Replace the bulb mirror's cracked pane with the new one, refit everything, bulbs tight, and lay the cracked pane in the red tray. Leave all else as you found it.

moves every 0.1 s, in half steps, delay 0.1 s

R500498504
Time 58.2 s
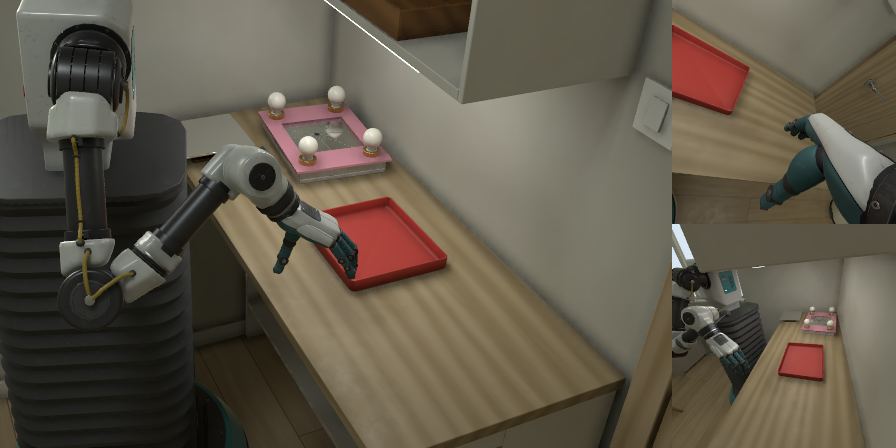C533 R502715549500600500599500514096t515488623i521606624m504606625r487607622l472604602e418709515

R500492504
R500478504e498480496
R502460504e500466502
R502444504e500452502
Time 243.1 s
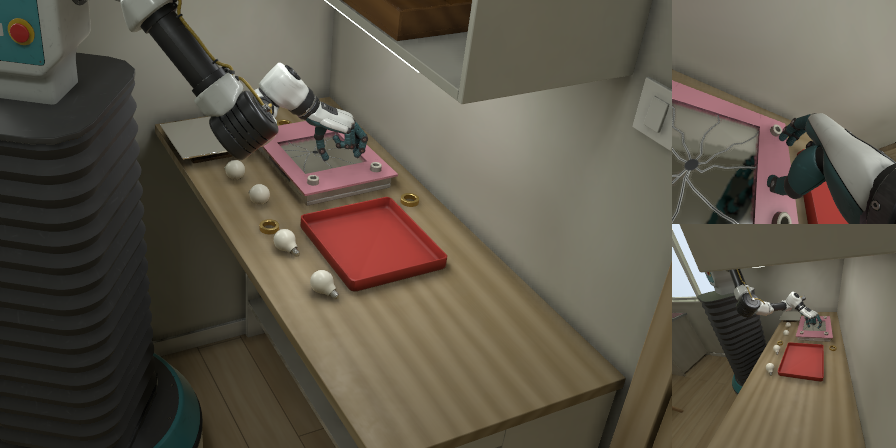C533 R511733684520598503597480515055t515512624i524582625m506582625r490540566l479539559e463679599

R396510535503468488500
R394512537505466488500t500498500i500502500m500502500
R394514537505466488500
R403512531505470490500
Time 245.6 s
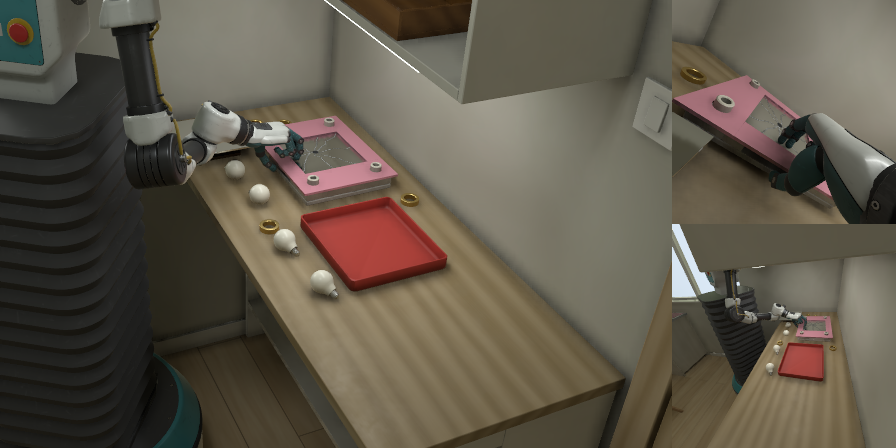C533 R483746693538590519581457541041t515518624i524574625m506575625r490540566l479539559e428695598

R500500502505500490500t500504500i500496500m500495500
Rm500497500
Rt500501500i499500500m500499500
Rt501508499i499496500m500496499r500500499l500500499
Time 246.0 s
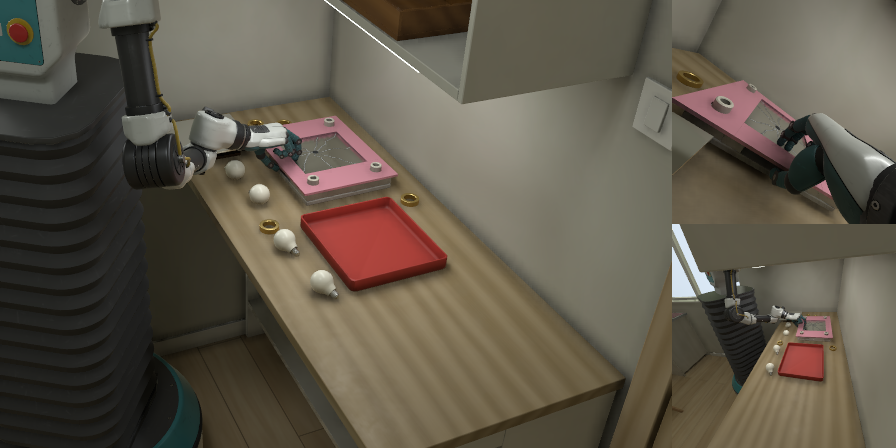C533 R483746693543588522578452539033t515522624i524570625m506570625r490540566l479539559e428695597

Rt500502500i500499500m500498500r501500500l501500500
R498490502498500502500m500500501
R500480502498500504500t500501500m500499500
R500476502495500510500t500507499i500497500m500497499r500500498l500500498
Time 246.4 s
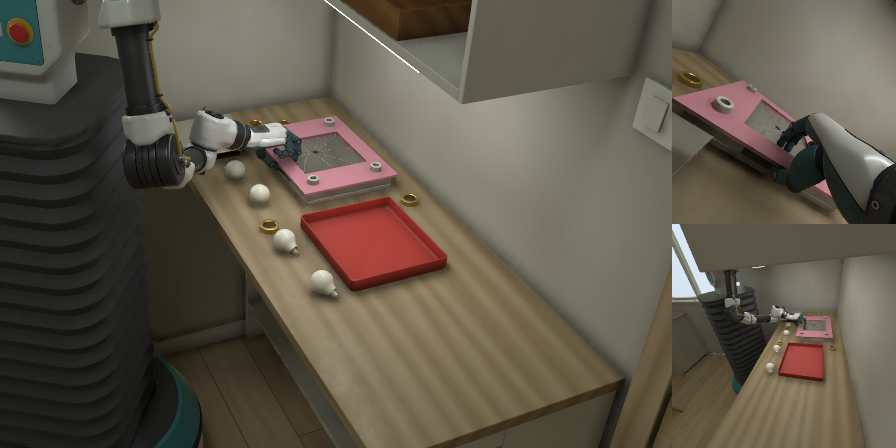C533 R483745693542588521579453540030t515524624i524569625m506569626r491540566l479539559e428695597

R502482502490500519500t501510498i499496499m500495498r499500497
R502488502486500525500t501513497i499495499m500495498l500500497
R502492504485500529500t501510497r500500497
R500494504485500529500t501513497i500495499m500494498r500500497l501501498
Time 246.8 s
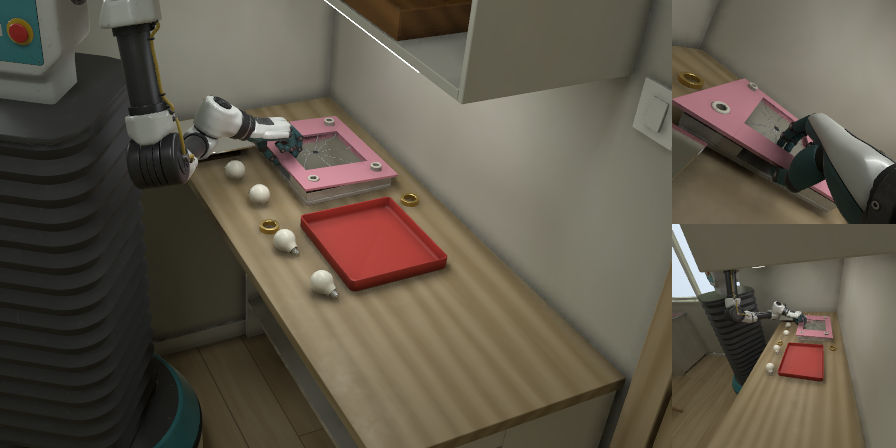C533 R484742693531594516584465542027t516526624i523568625m506568625r490540563l479539557e431695598

R500494504485500529500t501514496i500493498m499492497l501501498
R500492502485500529500t501516496i499492498m499491497r500500497l501501498
R500494502483500531500l500500498
R500494502483500531500t500511497i499490497m500493498r500501497l500500498
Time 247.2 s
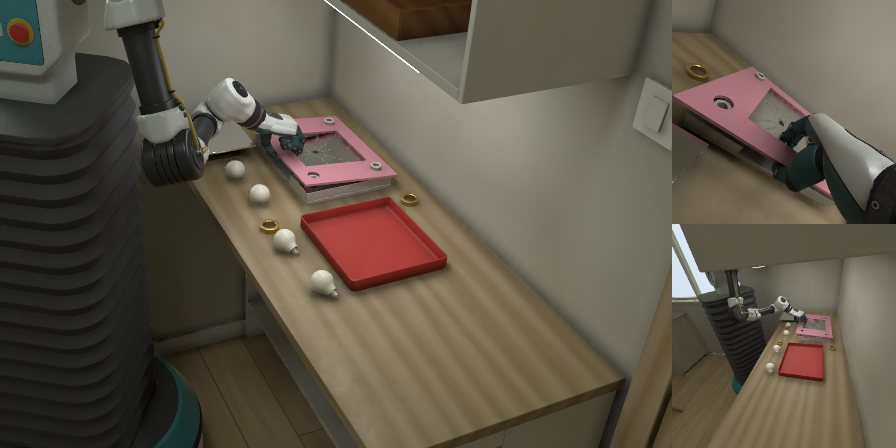C533 R483742693512599506588486545013t516535622i523565624m506562623r490540560l479540554e439693601

R500492504485500531500t500507499i499490498m500496500l500500498
R496492502485500529500t500503499i500496499m500499500r500500499l500500499
R492490499488500525500t501500500i500502501m500503501r500499501l500500501
R490490497488500525500t501500499i500503500m500504500
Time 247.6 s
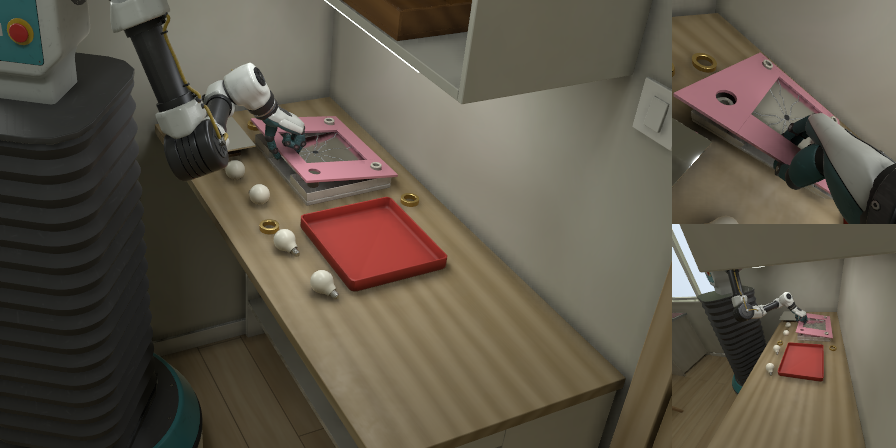C533 R482742693492600496589509545011t516535622i523563624m506558622r490541558l479540552e449690604

R494490499486500527500t500497500i500503500m500506500
R498490502483500531500t500500499i500498500m500501500r500500501
R502490502483500533500t500499500i500499500m500502500
R504490502483500533500t500497500i499501499m500503500
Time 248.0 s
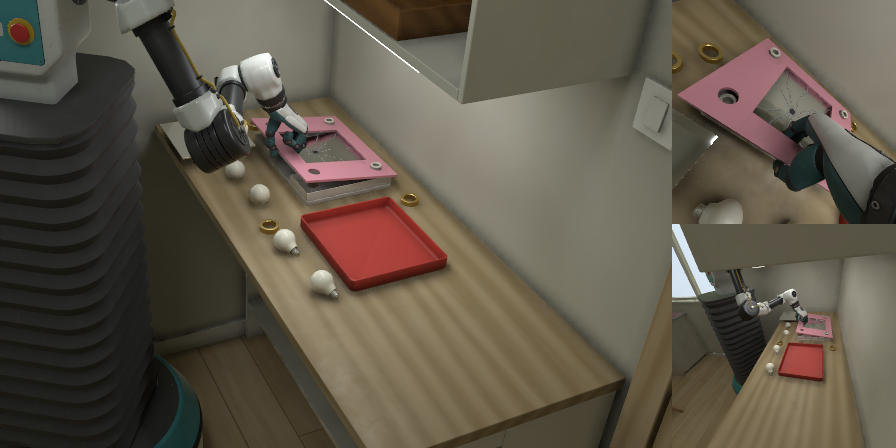C533 R481740692474596487585529543018t516533622i524569625m506563623r490540559l478540553e459685608

R506490505483500533500t500497500i499501499
R505492507485500533500t500497500
R507492507485500533500t500499500
R506492505488500525500
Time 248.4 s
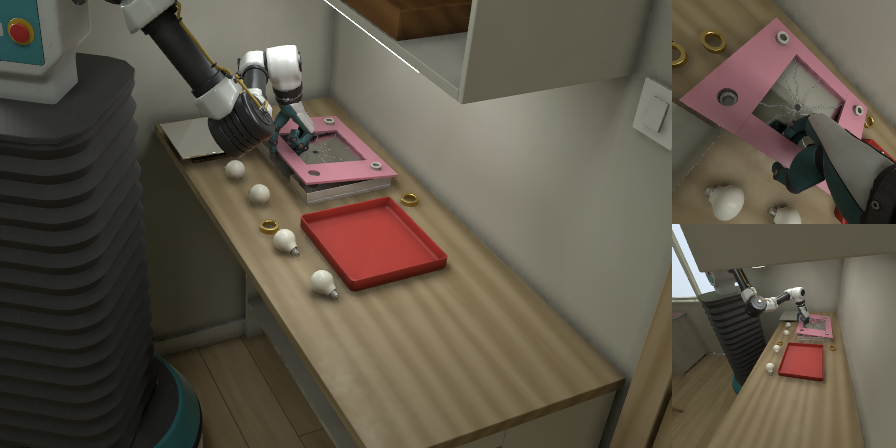C533 R481739692454586477576552539025t516529622i523571624m506566623r490540559l478540554e468680615

R504492502493500513500t500501500i500499500
Rt500502500
Ri500498500
hold
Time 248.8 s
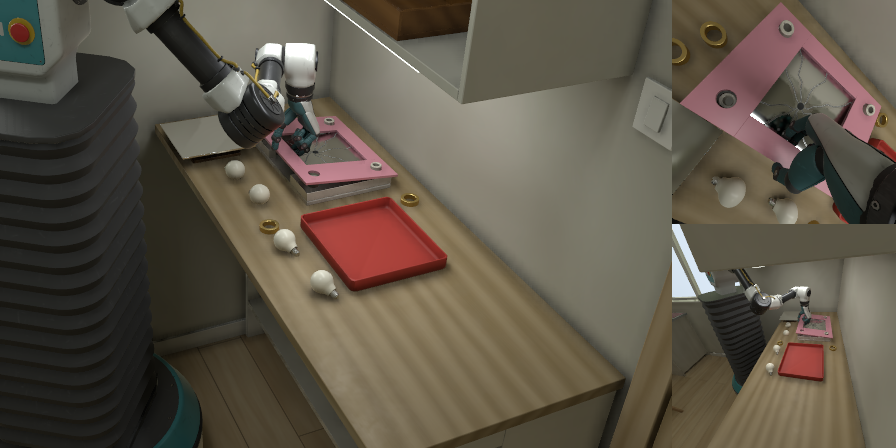C533 R482738693446580473571560536024t516530622i523571624m506567623r490540559l478540554e469679617

R498498502500500500500t500503500i500496500m500497500
R502498502495500510500i500495499
R506498505490500521500t499497501i501500500m500503502r500500507l500499506
R509498507486500527500t500503500i500499500m500501501r500501505l500499504
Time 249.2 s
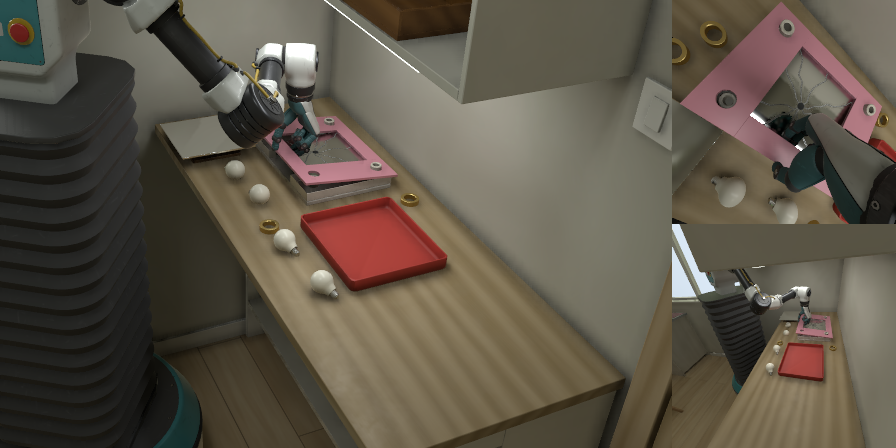C533 R482738693443577471569563535021t516531622i523569624m506565623r490540560l478540554e470679620

R509500507486500527500t500509498i500497500m500498500r499501500l500500501
R504498504490500517500t499495502i500499501m500501501r500500502l500500502
Ri501499501m501502501r500500502
Rm501503501r500500502
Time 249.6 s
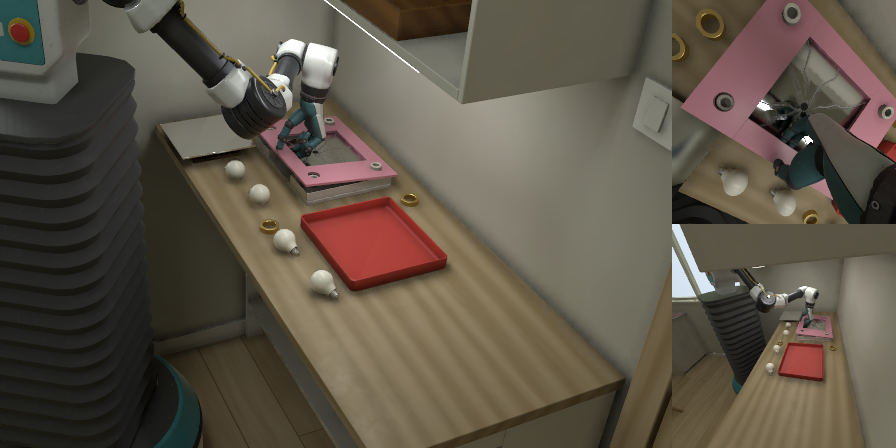C533 R483738693433565466558576529021t515532623i523569625m506568625r490540564l478539558e470680627

R498496500t500503500i500499500m500501500r500500501
R498496500500500500500t500506500i500499500
Rm500499500
Rt500504500
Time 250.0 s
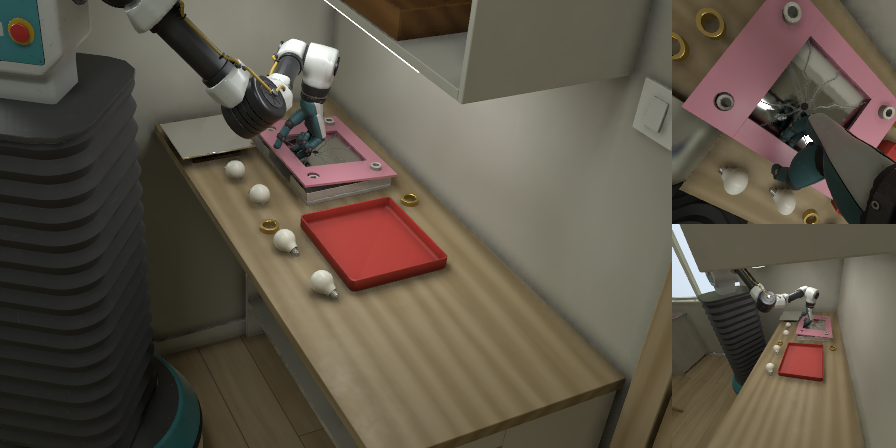C533 R483738693433565466558576529024t515531624i524571626m506569625r490540566l478539560e470680627

Rt500504500
Rt500504500
Rt500504500
Rt500504500
